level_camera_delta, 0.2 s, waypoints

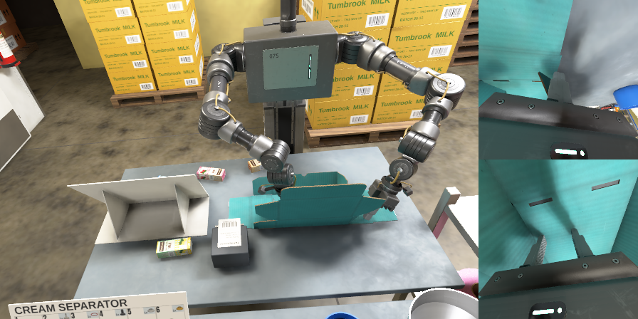R 116 889 746, 20 98 -1, 1 0 100, 49. L 372 868 698, -45 88 -18, -2 -21 -98, 0. Base. Camera 1685, -6 63 77, 100 9 0

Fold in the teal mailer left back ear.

R501510502500500499501 L479485520492500498500 B500500500
